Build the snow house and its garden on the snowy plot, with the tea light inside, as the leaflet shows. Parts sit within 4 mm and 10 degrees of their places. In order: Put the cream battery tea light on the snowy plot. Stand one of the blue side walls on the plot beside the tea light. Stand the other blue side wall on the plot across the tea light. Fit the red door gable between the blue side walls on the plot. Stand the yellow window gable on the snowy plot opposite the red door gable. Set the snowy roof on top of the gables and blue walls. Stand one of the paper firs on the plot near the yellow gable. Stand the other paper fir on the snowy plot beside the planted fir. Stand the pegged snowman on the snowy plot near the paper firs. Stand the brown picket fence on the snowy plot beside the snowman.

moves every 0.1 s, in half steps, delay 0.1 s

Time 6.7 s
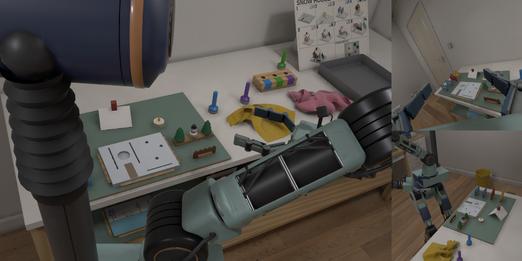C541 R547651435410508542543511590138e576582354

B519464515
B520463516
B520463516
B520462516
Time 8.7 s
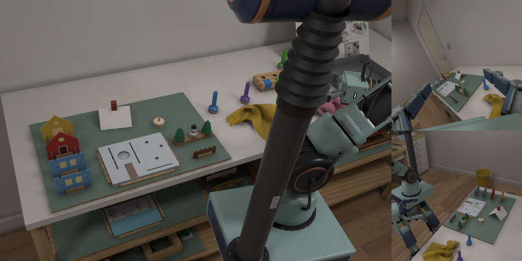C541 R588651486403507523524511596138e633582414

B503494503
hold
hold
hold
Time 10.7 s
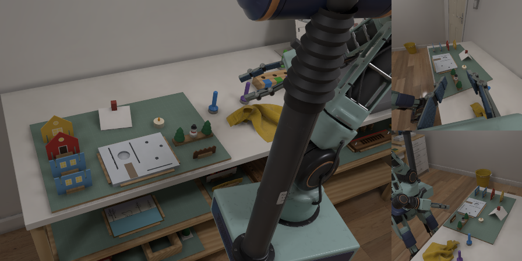C541 R549663489417556497473466590060e610567424

R456516503523476480500
R457518501523476480500
R459518502522476482500
R461516503524474483500
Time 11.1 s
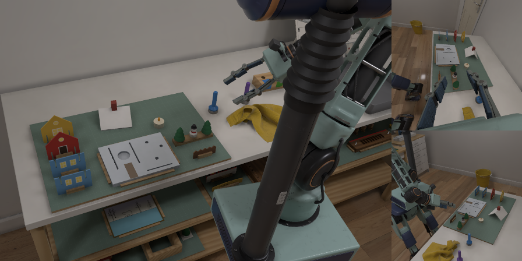C541 R540667489426567493455458578060e603565427

R462516506524474483500
R461516503523476485500
R461516503523476485500
R462518504523474485500
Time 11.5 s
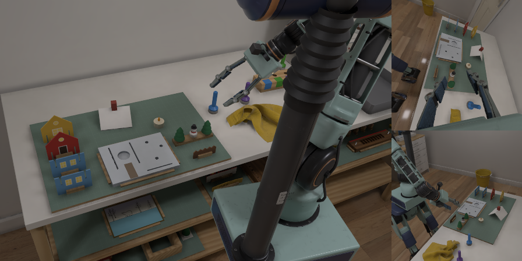C541 R531670490436577492435452559060e597563429

R462518504522472486500
R464518505522472486500
R464516505522474486500
R462518504524474487500
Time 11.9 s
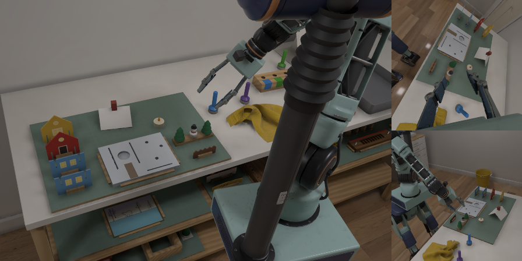C541 R522674491447585494419452533060e591563432

R462518504524472487500
R464518505524472487500
R466518506524472487500
R466520506523472489500
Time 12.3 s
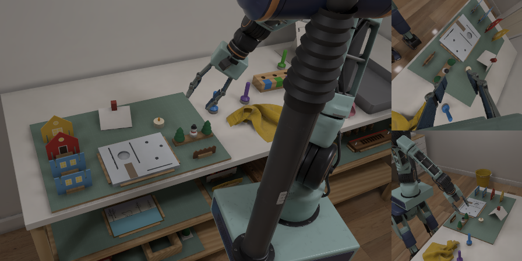C541 R514679492457590499410457505060e585562434

R466520506523472489500
R466522506523472489500
R466522506523472489500
R468522507523472489500
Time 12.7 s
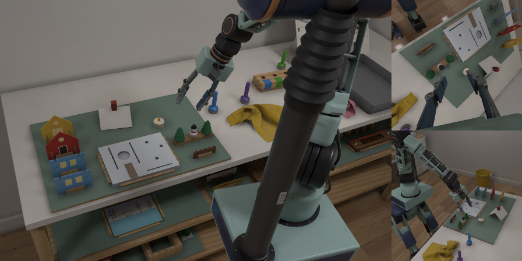C541 R506683493464593507409466479060e578563437

R467522508525472490500
R467522508524472492500
R470524508522472491500
R471526506522470491500
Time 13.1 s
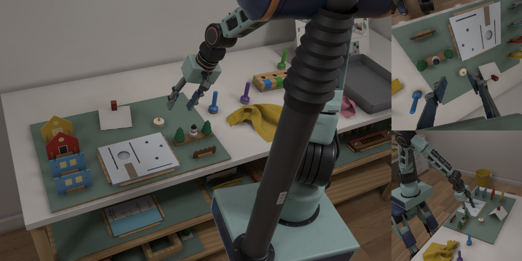C541 R500688495467593515413476457060e570564440

R470526508525470490500
R473528509524472492500
R470536512522472491500
R468544516521474493500
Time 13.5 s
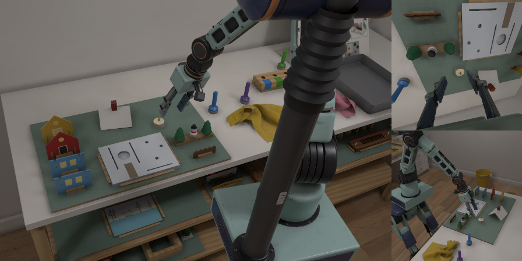C541 R494695497470592524424491436060e560566442

R472540513518482495500
R484532510511488496500
R495516506505494498500
hold
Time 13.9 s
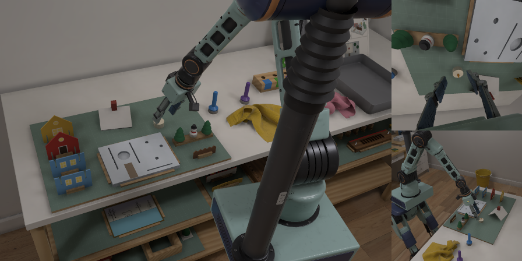C541 R489702499469591529431499428060e551568443

hold
hold
R500500500
R491508505
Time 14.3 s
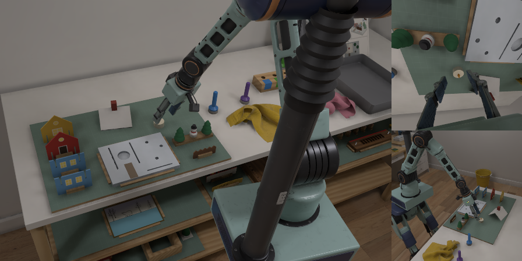C541 R489702499469591529431500428060e550568443

R479524512503502499500
R474534516
R478534514
R493524510
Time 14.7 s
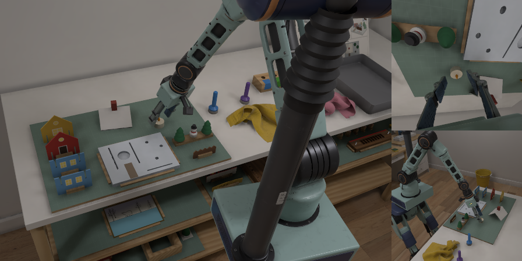C541 R485708502470591530430501428060e543573446

hold
R500502500
hold
hold
R500500500500500500470
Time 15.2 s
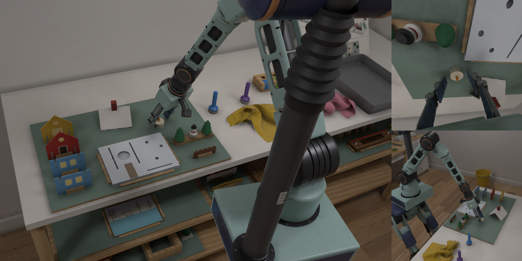C541 R484709502470590530430501428060e541574446

hold
hold
hold
hold
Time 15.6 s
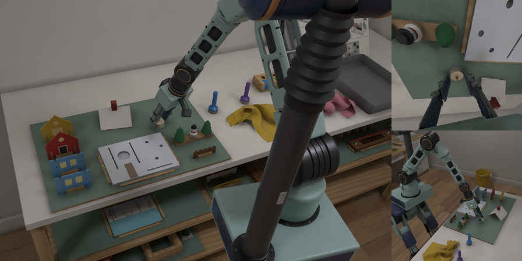C541 R484709502470590530430501428035e541574447

hold
R496490494
R492472485500496500500
R481460466500488500500
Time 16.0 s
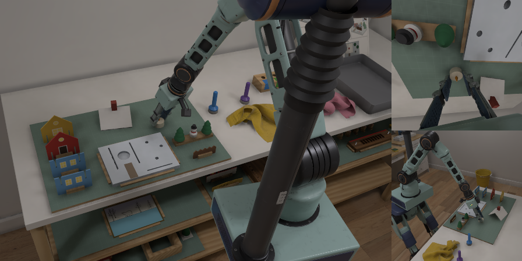C541 R483707501469590530431501428035e542572445

R467462444500476500500
R455474427500468500500
R452482419500464500500
R451488418499462502500
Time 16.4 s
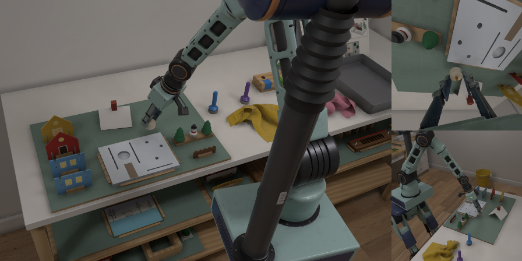C541 R475700486464590523448502415035e546568441

R450492416499462502500
R451500418497464501500
R453506422498464499500
R461510434500470500500
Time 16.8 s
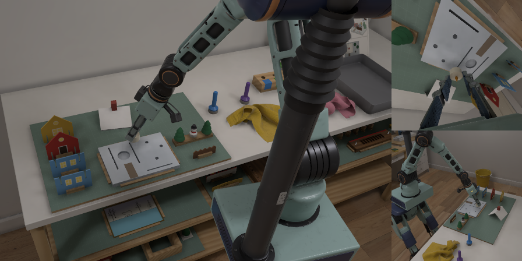C541 R465700468459590512474501404035e546568442

R471514450500480500500
R483516472499490502500
R493514488499496502500
R497508496
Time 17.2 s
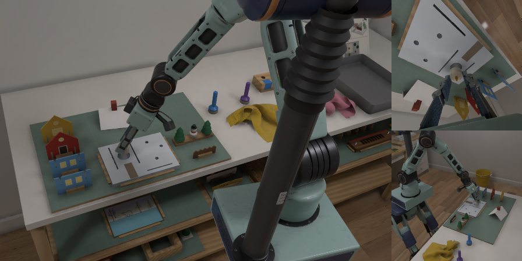C541 R460703461458590508483501401035e542570442

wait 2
R502500501
hold
R503504499
R504510497
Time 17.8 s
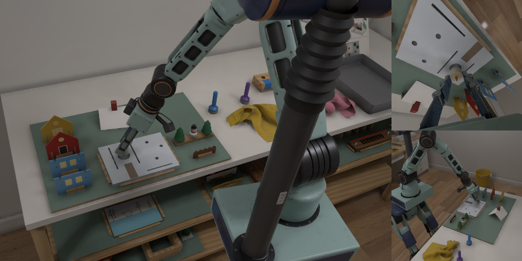C541 R460703461457590508483501401035e542570442

R504514497
R503512499
R500510500
R500510500
